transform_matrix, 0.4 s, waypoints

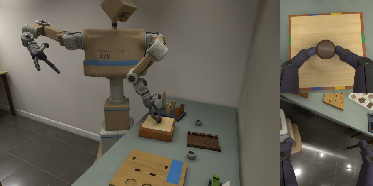R 228 -369 382, 46 58 -67, 89 -33 32, 126, tips 0 -74 146, 0 74 147. L 295 259 90, 19 46 -87, 93 -37 0, 30, tips 0 23 145, 0 -24 146. Base. Camera 1258 63 596, -94 8 -33, 8 100 1
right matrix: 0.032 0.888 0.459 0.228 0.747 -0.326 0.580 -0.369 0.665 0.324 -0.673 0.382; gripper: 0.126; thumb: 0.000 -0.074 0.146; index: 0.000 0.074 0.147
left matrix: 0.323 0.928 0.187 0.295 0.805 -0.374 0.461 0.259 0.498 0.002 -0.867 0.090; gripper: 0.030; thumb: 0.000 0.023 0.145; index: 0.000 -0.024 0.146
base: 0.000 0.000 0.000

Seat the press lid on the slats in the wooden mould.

right matrix: 0.032 0.888 0.459 0.228 0.746 -0.326 0.580 -0.369 0.665 0.324 -0.673 0.382
left matrix: 0.323 0.927 0.189 0.295 0.803 -0.374 0.464 0.260 0.501 0.002 -0.865 0.088; gripper: 0.028; thumb: 0.000 0.024 0.145; index: 0.000 -0.025 0.146
